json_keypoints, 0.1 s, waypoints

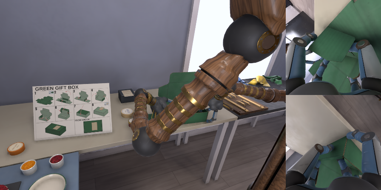R 508 -95 54, 47 -2 -88, 8 100 2, 6, tips 0 -10 179, 70 0 179, -2 16 180, -89 3 178. L 561 130 51, -5 -82 -57, 4 57 -82, 54, tips 0 44 177, 84 1 184, 0 -30 179, -100 -1 181. Base. Camera -239 662 632, 84 -32 -44, -34 -94 4
{"right": {"points": [451.3, -92.7, 159.7, 506.8, -107.8, 53.6, 508.9, -81.7, 54.2], "thumb": [0.0, -10.0, 179.0], "index": [70.1, 0.0, 179.2], "middle": [-1.9, 15.8, 180.3], "ring": [-88.6, 2.5, 177.7]}, "left": {"points": [567.0, 228.2, 119.8, 563.1, 151.3, 20.7, 559.9, 108.9, 81.3], "thumb": [0.0, 43.8, 177.0], "index": [83.5, 0.6, 183.5], "middle": [-0.2, -29.8, 179.0], "ring": [-100.1, -1.1, 180.6]}, "base": [0.0, 0.0, 0.000]}

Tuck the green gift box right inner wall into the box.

{"right": {"points": [460.5, -95.9, 146.8, 507.6, -109.5, 36.8, 508.9, -89.5, 36.8], "thumb": [0.0, -9.5, 178.0], "index": [70.1, 0.2, 179.2], "middle": [0.2, 0.9, 172.9], "ring": [-70.5, 9.6, 179.7]}, "left": {"points": [568.5, 228.2, 114.6, 563.2, 154.9, 9.7, 559.8, 104.1, 83.9], "thumb": [0.0, 59.2, 180.5], "index": [76.4, -0.6, 184.5], "middle": [-0.2, -29.7, 179.0], "ring": [-97.4, -2.4, 181.4]}, "base": [0.0, 0.1, 0.001]}
